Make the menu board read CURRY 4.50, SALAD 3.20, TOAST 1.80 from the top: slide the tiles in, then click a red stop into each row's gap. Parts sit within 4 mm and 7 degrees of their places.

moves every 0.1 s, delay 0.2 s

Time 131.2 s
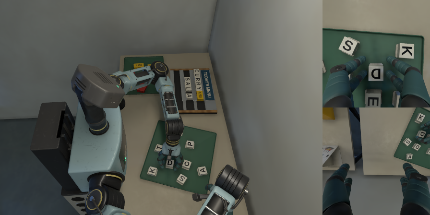C553 R546718311500600500491500600112t519434631i519566631m481566631r481434631e496686258 L511785379493593463402500519044t519530631i519470631m481470631r481530631e495727472

Lt500494500i500505500m500506500r500495500
hold
Lt500494500i500505500m500506500r500495500
Lt500496500i500505500m500505500r500495500
Lt500499500i500502500m500502500r500498500
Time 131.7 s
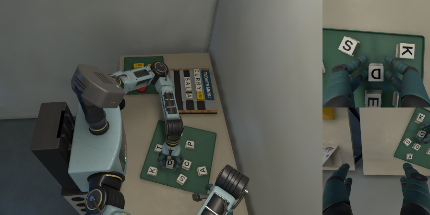C553 R546718311500600500491500600112t519434631i519566631m481566631r481434631e496686258 L511785379493593463402500519033t519523631i519475631m481475632r481526631e495727472

Lt500496499i500505499m500506498r500495499
L499498501t500494497i500509497m500511496r500490497
L499489501t500494498
L499479501500501500500m500510497e503488502
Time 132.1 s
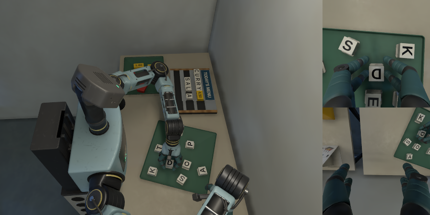C553 R546718311500600500491500600112t519434631i519566631m481566631r481434631e496686258 L511785379493593463402500519024t519519630i519480630m481477631r481525631e495727472

L501473506500504500500t500499500
L503474513500508500500t500505502i500495502m500502500r500496500
L507479524500514500500r500495500
L510483534500519500500r500494500
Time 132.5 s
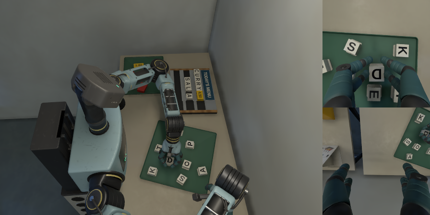C553 R546718311500600500491500600112t519434631i519566631m481566631r481434631e496685258 L511778380492593464403500523017t519517630i519484629m481477631r481525631e495723474

L514489546500522501500i500497501m500504500
L516493554500523501500r500493499
L518497559500523500500m500506500r500493499
L518499560500523500500m500507499r500493499
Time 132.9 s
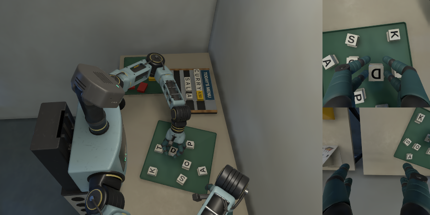C553 R546718311500600500491500600112t519434631i519566631m481566631r481434631e496685258 L515773394483593466411500545026t519521631i519479631m481475632r481524632e489719481

L518500561501523500500r500492499
L518500561501523500500m500508498r500492498
L518500561501523500500m500509498
L518500560501524500500m500510497r500491497e494493505
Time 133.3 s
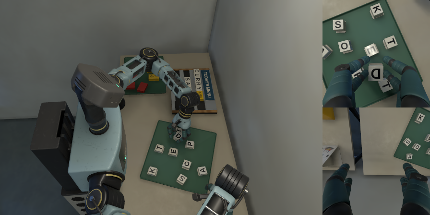C553 R546718312500600500491500600112t519434631i519566631m481566631r481434631e496685258 L521773415475593472426501567026t519521631i519479631m481475632r481523632e482716486

L518500560501524500500e497494503
L518500561501524500500m500511497e500494501
L518500561501523500500m500511497r500490497e501496500
L518500560501523500500e502497499
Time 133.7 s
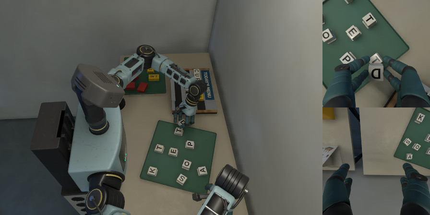C553 R546718312500600500491500600112t519434631i519566631m481566631r481434631e496685258 L527773435468592479447501585026t519521631i519479631m481476632r481523632e480714488

L517502560502523500500m500512496r500489496e506497497
L517504559502524499500
L515507553502524499500m500513496r500488496
L512509545502523500500m500513496
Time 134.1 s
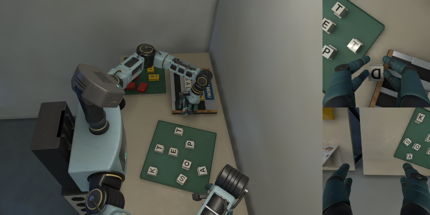C553 R546718312500600500491500600112t519434631i519566631m481566631r481434631e496685258 L533773456464593488472501596026t519521631i519479631m481476632r481524631e481713487

L509511534502519500500r500487496
L506511523501514500500m500514495r500486496
L503508513501508499500
Lr500485496
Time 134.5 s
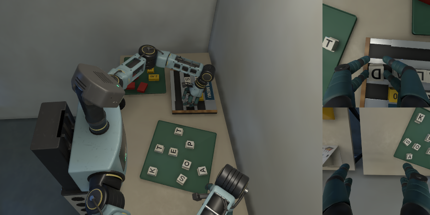C553 R546718312500600500491500600112t519434631i519566631m481566631r481434631e496685258 L537777469462592497494501600026t519521631i519479631m481477631r481524631e483714486

Lm500515495
hold
Lr500484496
Lm500516495r500483495
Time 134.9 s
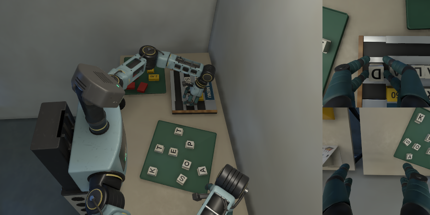C553 R546718312500600500491500600112t519434631i519566631m481566631r481434631e496685258 L537778471463593499498500600026t519521631i519479631m481477631r481524632e483714486

L499502499t500503500i500496500m500512496r500487496
L499507499500501500500
L499511499
L499512499m500512496
L499510500r500488496
L499508500m500512496
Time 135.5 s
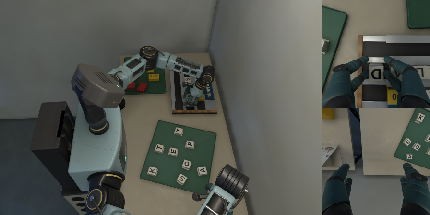C553 R546718312500600500491500600112t519434631i519566631m481566631r481434631e496685258 L537780471462593499498500600033t519524631i519476631m481476631r481523631e484715485

L499505500
Lm500511497r500489496
L499501499
hold
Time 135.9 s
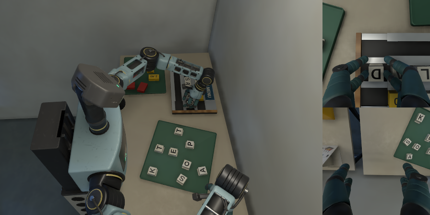C553 R546718312500600500491500600112t519434631i519566631m481566631r481434631e496685258 L537783471463593499498500600033t519524631i519475631m481476631r481523631e484716485

hold
L499500506
L499500513r500490497
L499500524
L498500532
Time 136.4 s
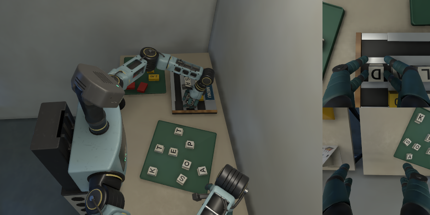C553 R546718312500600500491500600112t519434631i519566631m481566631r481434631e496685258 L537783471463593499499500600033t519524631i519475631m481476631r481523630e484716485

L498500533m500510497r500490498
L498500529r500491498
L498500519501500500500m500510498
hold
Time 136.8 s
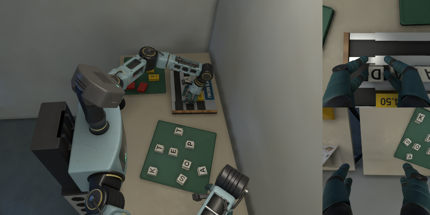C553 R546718312500600500491500600112t519434631i519566631m481566631r481434631e496685258 L537783481463593499498501600033t519524631i519475631m481476631r481523630e483716486

hold
Lr500492499
hold
hold
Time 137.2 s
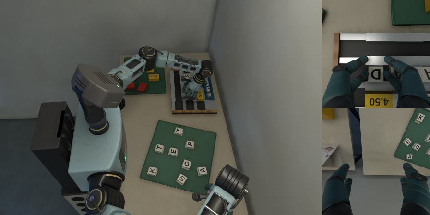C553 R546718312500600500491500600112t519434631i519566631m481566631r481434631e496685258 L537783485463593499499500600033t519524631i519475631m481476631r481523631e482716486

Lt500504500i500497500m500506498r500496499
Lm500505498r500497499
Lt500503500
Lm500504499r500498499
L499494500r500499499
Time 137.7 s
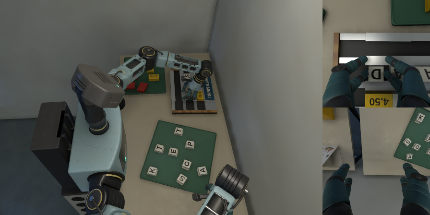C553 R546718312500600500491500600112t519434631i519566631m481566631r481434631e496685258 L537783485463593500499500600039t519528631i519473631m481476630r481524631e482716486

L499484500m500503499
L498476501500496500500r500499500
L496476503500489499500m500501500r500499500
L493481506500479498500m500496501r500503501e490491507
L490486511500468497500m500495501
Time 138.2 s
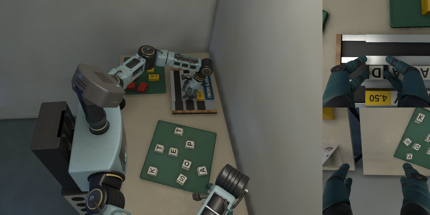C553 R546718312500600500491500600112t519434631i519566631m481566631r481434631e496685258 L537778485463593499496500600040t519528631i519472631m481478630r481524630e481714487

L487490515501460497500
L483493518501456497500r500502500
L481496520501455497500m500498500
L479497521502455497500
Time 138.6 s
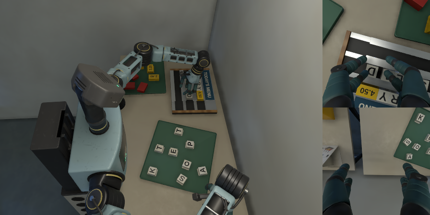C553 R546718312500600500491500600112t519434631i519566631m481566631r481434631e496685258 L533773490470594485454500589040t519528631i519472631m481473631r481527631e473712491

L479498521502456498500
L479499521502456498500
L480499520503456498500
L480499520503455499500
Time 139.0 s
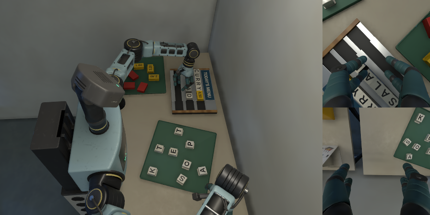C553 R546718312500600500491500600112t519434631i519566631m481566631r481434631e496685258 L527773496482595476419500559040t519528631i519472631m481472631r481528631e461710495

L480499520503455499500
L480499520503455499500
L480499520503456500500
L479499520503456501500
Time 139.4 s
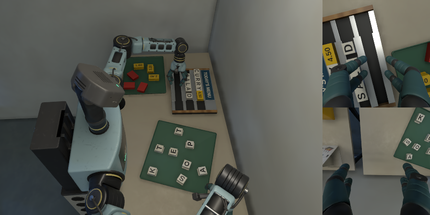C553 R546718312500600500491500600112t519434631i519566631m481566631r481434631e496685258 L521773503497597474400500509040t519528631i519472631m481472631r481528631e448706497

L480499519503455501500e470493499
L480499519503455501500e472494497
L480499519503455502500e474494496
L480499519503456502500e478493496
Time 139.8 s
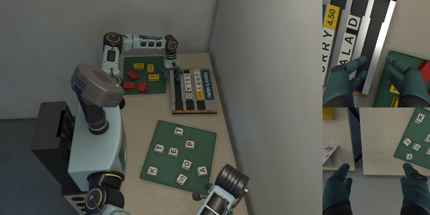C553 R546718312500600500491500600112t519434631i519566631m481566631r481434631e496686258 L515773510509598480409500458040t519528631i519472631m481472631r481528631e437703496

L481499519503456503500e481494496
L481499519502456503500e484495496
L481499519501455503500e486494496
L480499519501455503500e489496497
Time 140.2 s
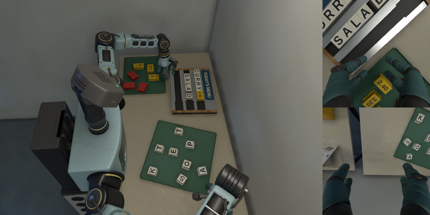C553 R546718312500600500491500600112t519434631i519566631m481566631r481434631e497685258 L508773517515598490443500418040t519528631i519472631m481472631r481528631e430701495

L481499519501455504500
L482499519501456504500
L481499520500456504500
L481499520500455504500
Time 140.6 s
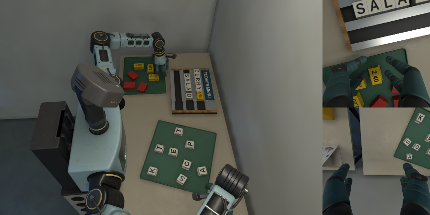C553 R546718312500600500491500600112t519434631i519566631m481566631r481434631e497685258 L501773525513599499499499400040t519528631i519472631m481472631r481528631e426700493

L481499520499455503500
L482499519499455503500
L482499519498455503500
L482499519498456503500
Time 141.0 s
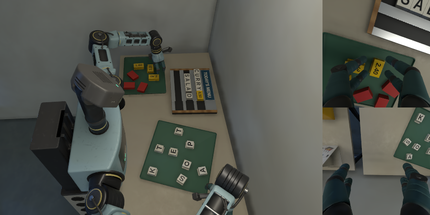C553 R546718312500600500491500600112t519434631i519566631m481566631r481434631e497685258 L496773531509600504544499410040t519528631i519472631m481472631r481528631e426698493

L481500520498456503500
L481502520498456503500
L482505519497455502500e507505503
L484509516497455502500e507508503
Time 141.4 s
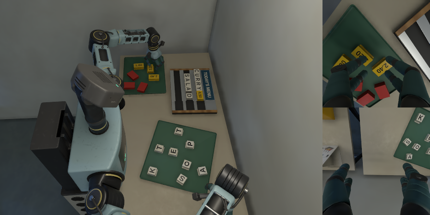C553 R546718312500600500491500600112t519434631i519566631m481566631r481434631e497685258 L489773538503600504584499445040t519528631i519472631m481472631r481528631e427698493

L488511513497460501500e507506502
L491512509498469500500
L494510505499480500500
L496505502500490500500
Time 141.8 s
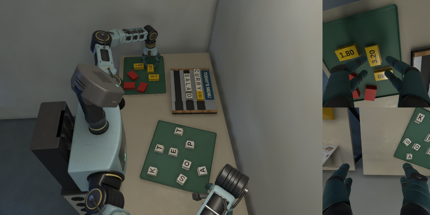C553 R546718312500600500491500600112t519434631i519566631m481566631r481434631e497685258 L484777543500600500600500493040t519528631i519472631m481472631r481528631e429700494

hold
hold
hold
hold
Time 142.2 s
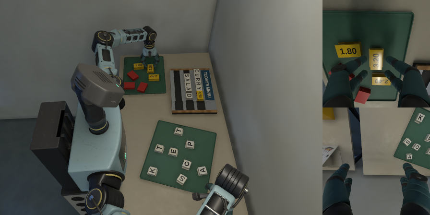C553 R546718312500600500491500600112t519434631i519566631m481566631r481434631e497685258 L483779544500600500600500506040t519528631i519472631m481472631r481528631e430700494

hold
hold
L500499498
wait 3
L498506499
L498513499
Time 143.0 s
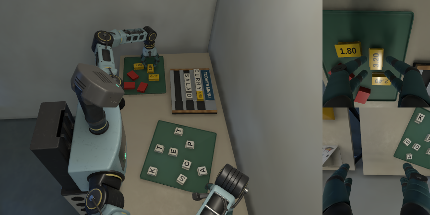C553 R546718312500600500491500600112t519434631i519566631m481566631r481434631e497685258 L483779544500600500600500506040t519528631i519472631m481472631r481528631e430700494

L498519499
L499519499
L499515499
L499510499
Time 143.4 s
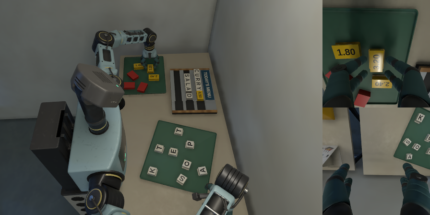C553 R546718312500600500491500600112t519434631i519566631m481566631r481434631e497685258 L483784544500600500600500506040t519528631i519472631m481472631r481528631e431701495

hold
hold
hold
Lt500495500i500505500m500504500r500495500
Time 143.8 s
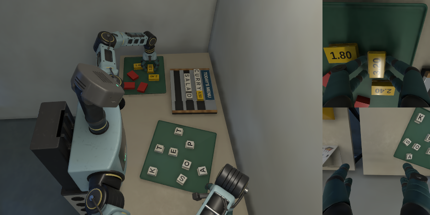C553 R546718312500600500491500600112t519434631i519566631m481566631r481434631e497685258 L483787544500600500600500506040t519528631i519472631m481472631r481528631e432702495

hold
Lt500495500m500504500r500495500
Lt500499500i500499500m500504500r500496500
Lt500498500i500503500m500502500r500498500
Lt500494498i500508498m500507498r500493498
Lt500491497i500514496m500512497r500488496
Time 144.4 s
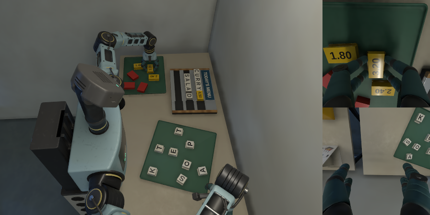C553 R546718312500600500491500600112t519434631i519566631m481566631r481434631e497685258 L483787544500600500600500506033t519524631i519475631m481475631r481524631e432702495

Lt500491497i500514496m500513496r500486496
L500497499i500514496r500487496
L499488499
L500478498500501500500
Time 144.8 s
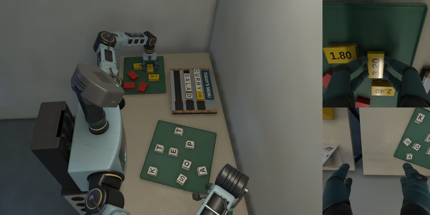C553 R546718312500600500491500600112t519434631i519566631m481566631r481434631e497685258 L483787544500600500600500505030t519522631i519476631m481476631r481522631e432702495

L502471494500507500500
L506469490500516500500
L511473483500527500500
L517479476500536500500
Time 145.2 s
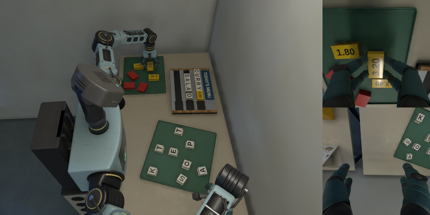C553 R546718312500600500491500600112t519434631i519566631m481566631r481434631e497685258 L484779543500600500600500498030t519522631i519476631m481476631r481522631e429700494

L522486469500542500500
L527491463499545500500
L529495460499545500500
L530498459499545500500
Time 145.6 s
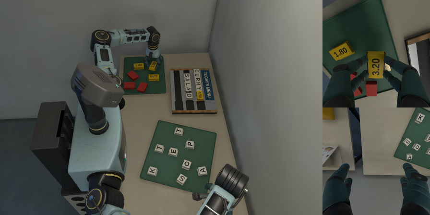C553 R546718312500600500491500600112t519434631i519566631m481566631r481434631e497685258 L491773534500600500589500454030t519522631i519476631m481476631r481522631e428698494

L530499458500545500500e509508503
L530499459500545500500
L530499459500544499500
L529499459499544500500
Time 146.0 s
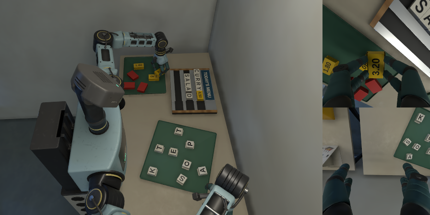C553 R546718312500600500491500600112t519434631i519566631m481566631r481434631e497685258 L502773520500600500553501415030t519522631i519476631m481476631r481522631e432700495

L530499458499544500500
L530499458500545500500
L530499459500545499500
L530499459500545499500
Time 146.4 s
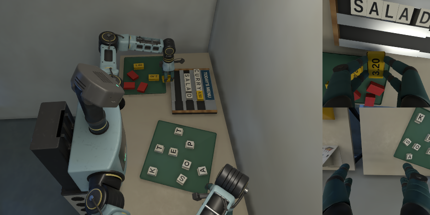C553 R546718312500600500491500600112t519434631i519566631m481566631r481434631e497685258 L513773506499600500503500400030t519522631i519476631m481476631r481522631e438703496

L530499459499545499500
L530499459499544500500
L530499459500544500500
L530500459500544500500
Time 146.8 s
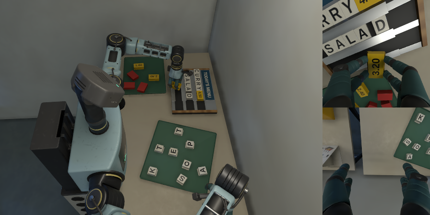C553 R546718312500600500491500600112t519434631i519566631m481566631r481434631e496685258 L523773493500600500451500413030t519522631i519476631m481476631r481522631e448706497

L529502459500545499500
L529504460500545499500
L526508464500545499500
L522511469500543500500e532508491
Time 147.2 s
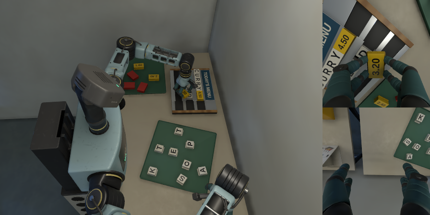C553 R546718312500600500491500600112t519434631i519566631m481566631r481434631e496685258 L534774479500600500414500450030t519522631i519476631m481476631r481522631e459711496

L516514477500536500500e525506492
L511513484500526500500
L505509491499515499500
hold
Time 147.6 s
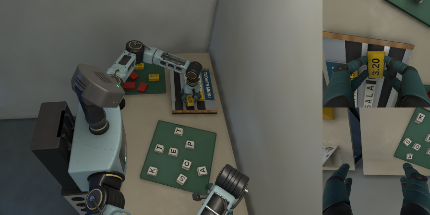C553 R546718312500600500491500600112t519434631i519566631m481566631r481434631e496685258 L541778470500600501400500492030t519522631i519476631m481476631r481522631e468713493

L499501499
L499500500500500500500
hold
hold
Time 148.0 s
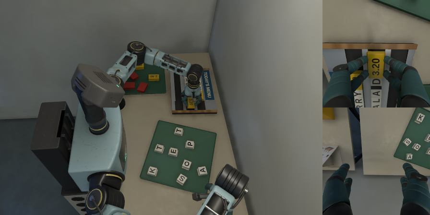C553 R546718312500600500491500600112t519434631i519566631m481566631r481434631e496685258 L541779469500600500400500498030t519522631i519476631m481476631r481522631e469714493

L498504499
L497509500
L497512500
L499511500
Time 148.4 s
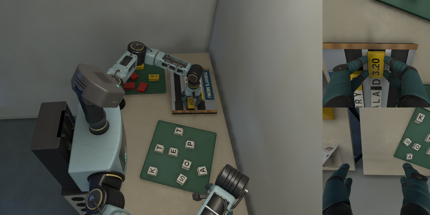C553 R546718312500600500491500600112t519434631i519566631m481566631r481434631e496685258 L541781469500600500400500498030t519522631i519476631m481476631r481522631e469714493

L499508500
L499506500
L499503500
hold
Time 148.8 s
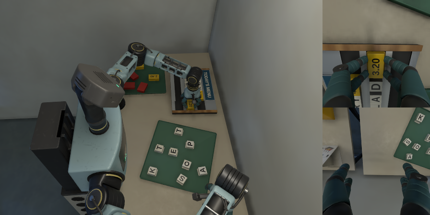C553 R546718312500600500491500600112t519434631i519566631m481566631r481434631e496685258 L541784469500600500400500498030t519522631i519476631m481476631r481522631e469715492

hold
Lt500495499i500511497m500510498r500491498
Lt500498499i500504499m500503499r500497499
Lt500501500i500499500m500499500r500501500
Lt500503500i500497500m500497500r500503500
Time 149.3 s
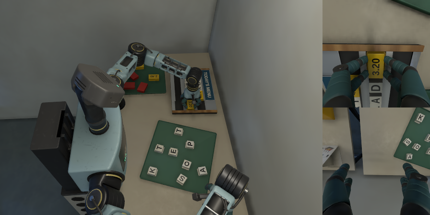C553 R546718312500600500491500600112t519434631i519566631m481566631r481434631e496685258 L541785470500600500400500498032t519523631i519475631m481475631r481524631e469715492

Lt500505500i500495500m500495500r500505500
Lt500504500r500504500
Lt500503500m500498500r500503500
Lt500502500i500499500m500499500r500502500
L499498499
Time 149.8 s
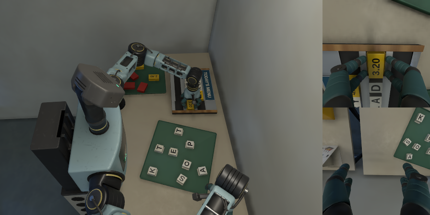C553 R546718312500600500491500600112t519434631i519566631m481566631r481434631e496685258 L541785470500600500400500498042t519528631i519471631m481471631r481528631e469715492

L499492499
L498486497r500501500
L492485484
L486490470
L481497458
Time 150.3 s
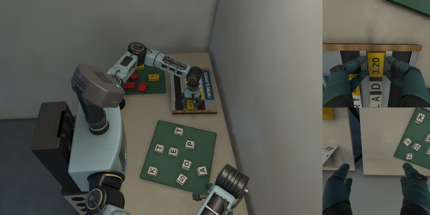C553 R546718312500600500491500600112t519434631i519566631m481566631r481434631e496685258 L541782469500600500400500498043t519529631i519471631m481471631r481529631e469714493

L480502457
L485507468
L492511484
L497509500
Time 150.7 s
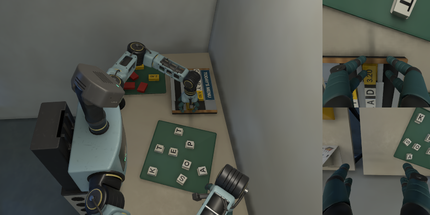C553 R546718312500600500491500600112t519434631i519566631m481566631r481434631e496685258 L535781455500600500400500498043t519529631i519471631m481471631r481529631e469715493

L499506511
L499501523
L499500532
L498499537
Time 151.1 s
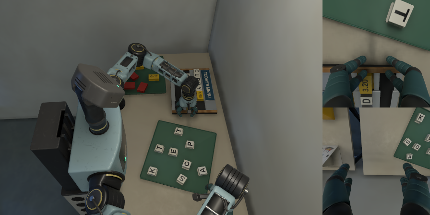C553 R546718312500600500491500600112t519434631i519566631m481566631r481434631e496685258 L534784457500600500400500498043t519529631i519471631m481471631r481529631e468716493

L498499537
L498499530
L499499522
hold
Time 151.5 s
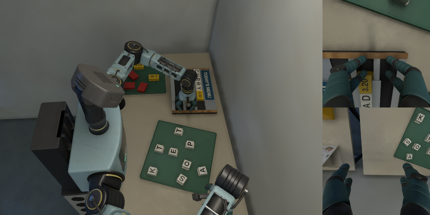C553 R546718312500600500491500600112t519434631i519566631m481566631r481434631e496685258 L534784468500600500400500498043t519529631i519471631m481471631r481529631e463714494

L499500505
L499500501
hold
hold
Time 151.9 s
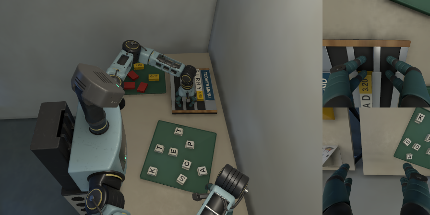C553 R546718312500600500491500600112t519434631i519566631m481566631r481434631e496685258 L534784472500600500400500498043t519529631i519471631m481471631r481529631e462713495

hold
L499489499t500501500i500499500m500499500r500501500
L499478498500499500500m500498501
L498473493498493500500
L497476485495485500500m500499500
